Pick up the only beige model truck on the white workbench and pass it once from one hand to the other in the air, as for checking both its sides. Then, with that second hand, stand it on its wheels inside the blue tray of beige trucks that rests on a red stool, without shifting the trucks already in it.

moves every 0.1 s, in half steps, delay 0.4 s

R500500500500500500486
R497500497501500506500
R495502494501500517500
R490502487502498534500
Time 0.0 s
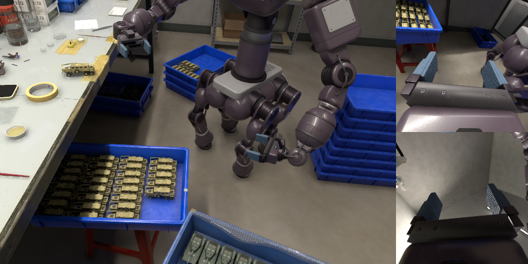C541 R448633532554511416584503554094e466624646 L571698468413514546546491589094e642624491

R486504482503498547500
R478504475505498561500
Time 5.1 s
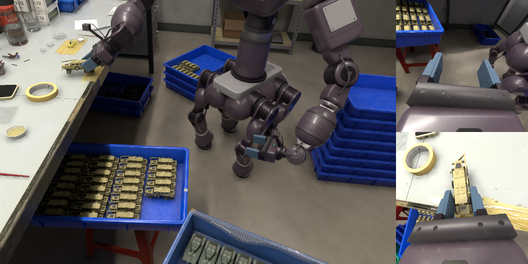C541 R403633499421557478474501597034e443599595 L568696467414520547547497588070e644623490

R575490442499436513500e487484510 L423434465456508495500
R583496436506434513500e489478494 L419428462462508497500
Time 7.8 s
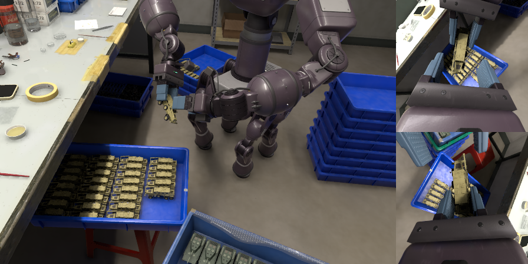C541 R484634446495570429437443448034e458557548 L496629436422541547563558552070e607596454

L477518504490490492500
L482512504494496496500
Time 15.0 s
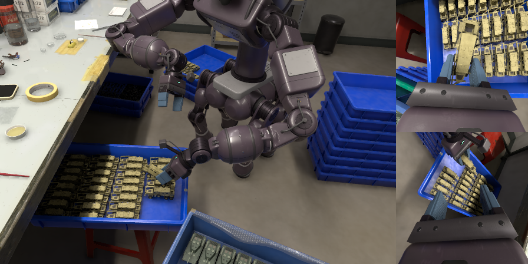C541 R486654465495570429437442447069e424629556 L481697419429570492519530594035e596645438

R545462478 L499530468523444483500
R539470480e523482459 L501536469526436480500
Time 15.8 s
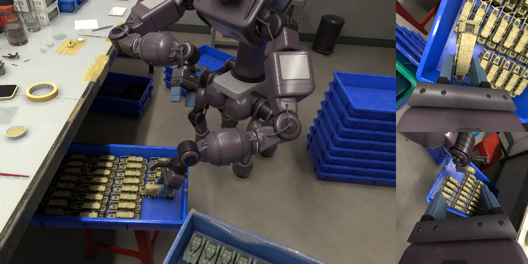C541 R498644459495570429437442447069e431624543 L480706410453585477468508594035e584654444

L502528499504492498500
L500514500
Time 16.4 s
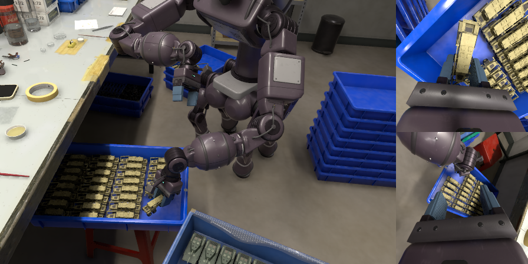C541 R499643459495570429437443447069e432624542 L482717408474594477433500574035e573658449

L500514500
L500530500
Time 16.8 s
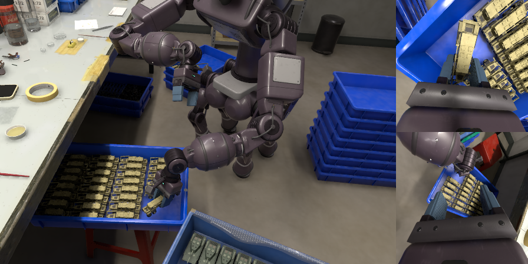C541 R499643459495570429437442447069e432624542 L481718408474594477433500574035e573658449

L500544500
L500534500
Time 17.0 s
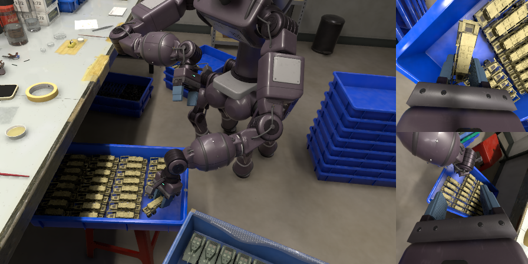C541 R499643459495570429437442447069e432624542 L482720408474594477433500574035e572658449

L500520500
L500512500
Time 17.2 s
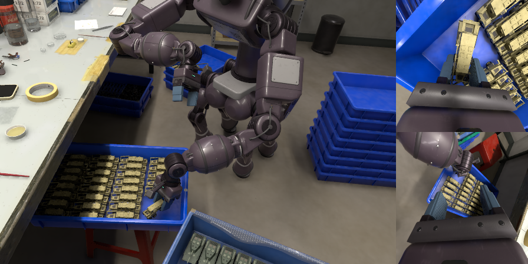C541 R499643459495570429437443447069e432624542 L481725408474594477433500574035e571659450

hold
hold
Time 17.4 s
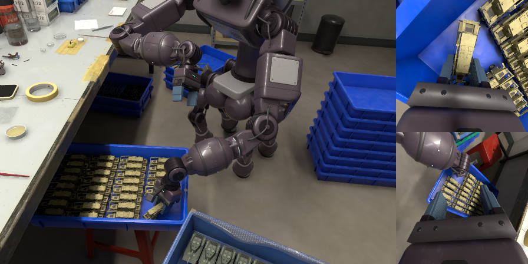C541 R499643459495570429437443447069e432624542 L481729408474594477433500574035e569660452

hold
hold
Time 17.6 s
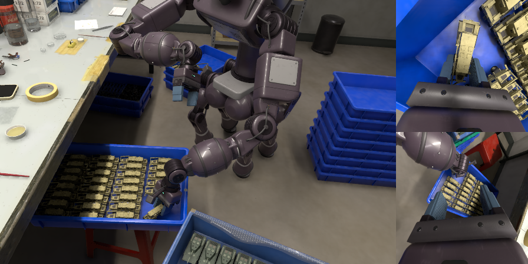C541 R499643459495570429437443447069e432624542 L481731408474594477433500574035e568661452

L500504500
L500506500
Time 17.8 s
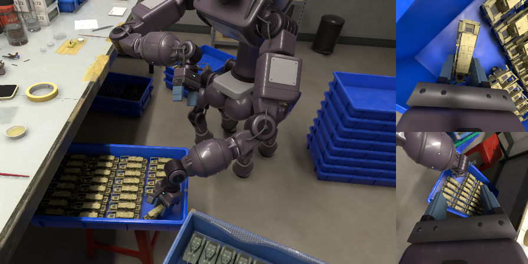C541 R499643459495570429437442447069e432624542 L481731408474594477433500574035e568661453

L500500500
hold
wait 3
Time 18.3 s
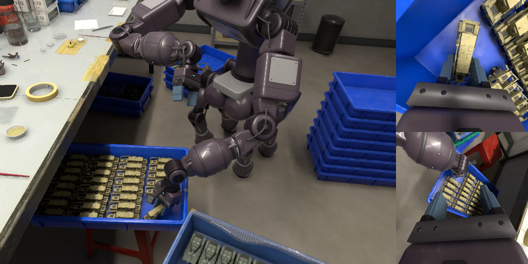C541 R499643459495570429437442447069e432624542 L481731408474594477433500574035e568661453

hold
L500500500500500500515
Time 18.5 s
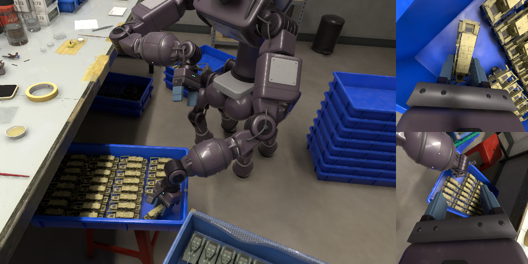C541 R499643459495570429437443447069e432624542 L481731408474594477433500574035e568661453

hold
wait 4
L500498500
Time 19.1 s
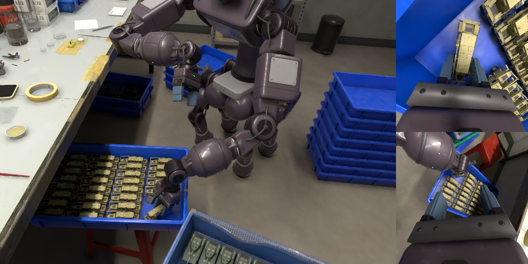C541 R499643459495570429437442447069e432624542 L481731408474594477433500574035e568661453

L500484500
L500466500
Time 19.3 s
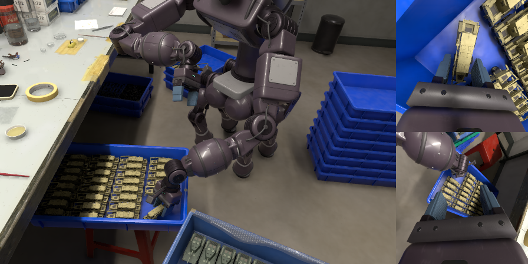C541 R499643459495570429437442447069e432624542 L481731408474594477433500574050e568661453

L502442499
L502426499
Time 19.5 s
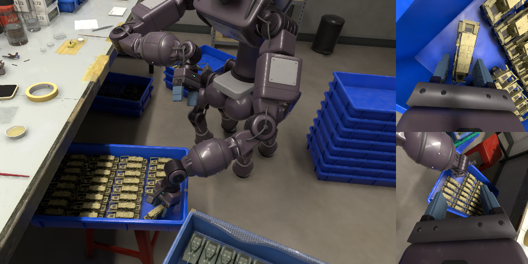C541 R499643459495570429437442447069e432624542 L481731408474594477433500574050e568661453

L501406502
L502396504
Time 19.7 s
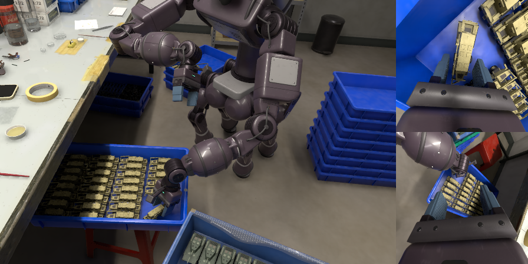C541 R499643459495570429437443447069e432624542 L481729408474594477433500574050e569661452

L506404504
L507422506
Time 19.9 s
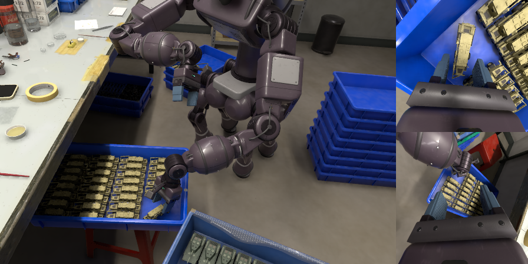C541 R499643459495570429437442447069e432624542 L482723408474594477433500574050e571660451

L507448506
L504466505
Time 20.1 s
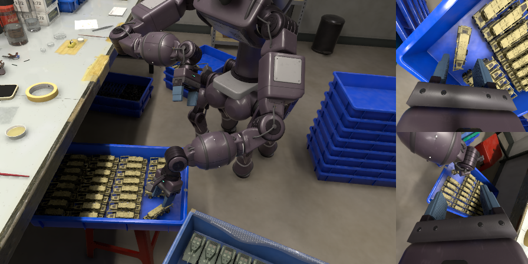C541 R499643459495570429437443447069e432624542 L482713408474594477433500574050e574657448

L504484505
hold
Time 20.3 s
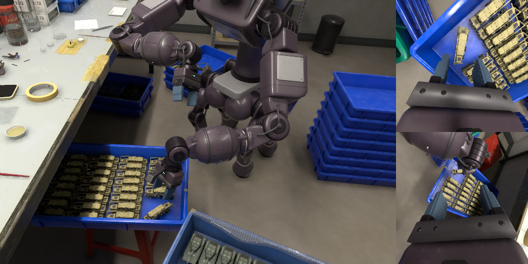C541 R499643459495570429437442447069e432624542 L482703409474594477433500574050e576654445

hold
hold
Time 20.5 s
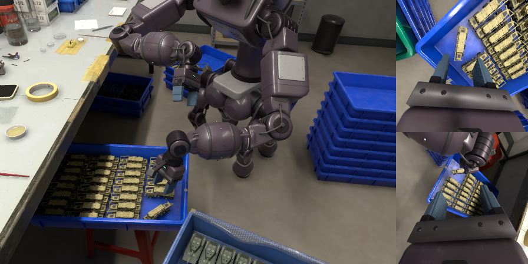C541 R499643459495570429437443447069e432624542 L483698409474594477433500574050e578653443

hold
hold
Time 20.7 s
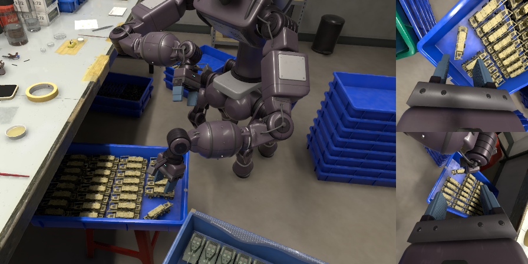C541 R499643459495570429437443447069e432624542 L483697410474594477433500574050e579652443

hold
hold
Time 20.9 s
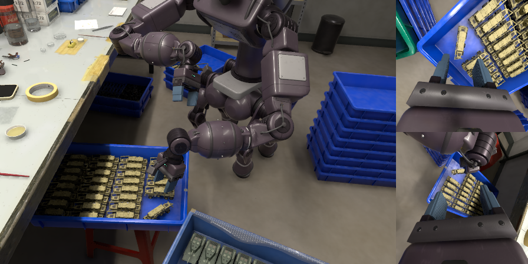C541 R499643459495570429437443447069e432624542 L483697410474594477433500574050e579652443

hold
hold
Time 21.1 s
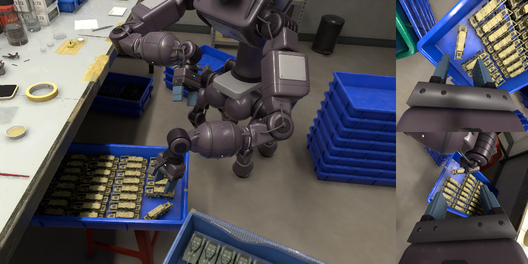C541 R499643459495570429437442447069e432624542 L483697410474594477433500574050e579652443

hold
hold
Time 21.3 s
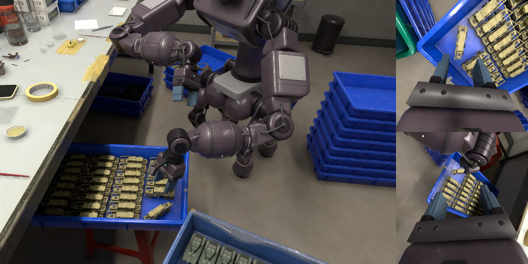C541 R499643459495570429437442447069e432624542 L483697410474594477433500574050e579652443

hold
hold
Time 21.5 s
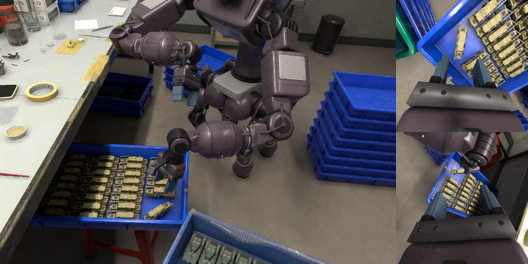C541 R499643459495570429437442447069e432624542 L483697410474594477433500574050e579652443

done
